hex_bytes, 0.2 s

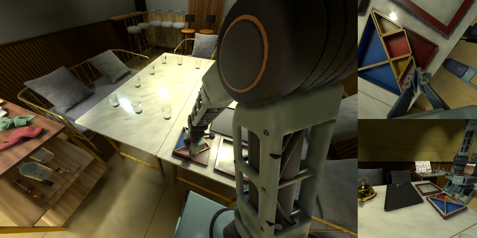R 72 629 298, 0 100 1, 41 1 -91, 3. Base. Camera 677, 0 74 67, 100 0 0

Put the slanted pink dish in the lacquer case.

7FD7F6848800800800FFF800800800
